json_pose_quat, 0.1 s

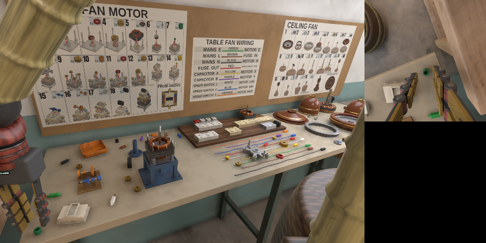R 160 702 50, 0 -1 -100, -8 100 -1, 30. Camera -174 368 459, 91 -1 -41, 1 -100 4
{"arm": {"position": [0.160, 0.702, 0.050], "rotation": [0.000, -0.042, 0.999, -0.004], "gripper": 0.030}}

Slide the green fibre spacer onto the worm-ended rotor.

{"arm": {"position": [0.160, 0.703, 0.047], "rotation": [-0.001, -0.042, 0.999, 0.001]}}
